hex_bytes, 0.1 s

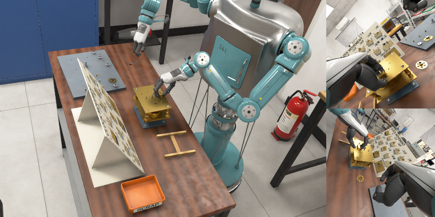R 2 859 1269, 0 100 0, -39 0 -92, 7, tips 17 31 106, 18 63 108, 6 44 74. L 106 919 1080, -24 97 -7, 87 25 42, 17, tips 15 -33 123, 22 -64 125, 4 -66 124. Base. Camera 1892, 8 68 73, 99 -12 0

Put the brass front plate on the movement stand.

800800800800800800EBF8008008008008008008008008007FC800812800800800FAD800800800800800800800800800800800800
